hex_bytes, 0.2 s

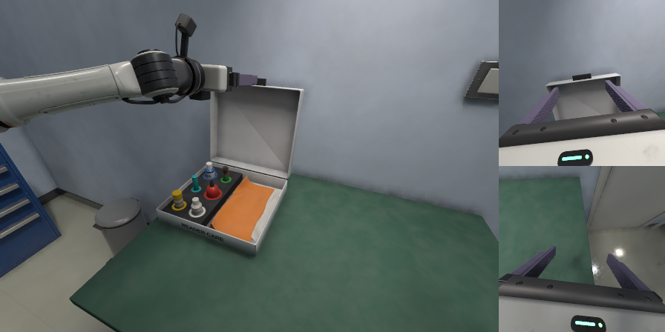R 529 351 150, 28 88 37, 79 1 -61, 128. L -47 110 611, 40 18 90, 91 0 -40, 115. Base. Head 22 32. Camera 502, 0 53 85, 100 0 0

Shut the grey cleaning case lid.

800800800800800800000806802899800800800206800800800800800
